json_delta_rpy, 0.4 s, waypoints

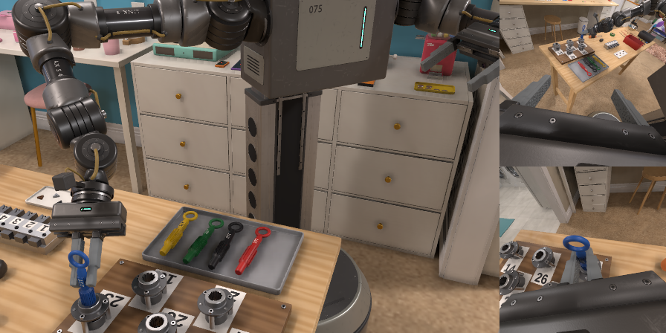R 462 -668 113, 76 -30 -58, -37 -93 0, 13. L 456 37 342, -3 -88 -47, -100 3 1, 110. Camera 1058 -654 622, -79 36 -50, 42 91 0

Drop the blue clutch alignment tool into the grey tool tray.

{"right": {"position": {"x": 0.2, "y": -0.2, "z": 6.2}, "grip": 0.00}, "left": {"position": {"x": -0.3, "y": 0.2, "z": 0.2}}}
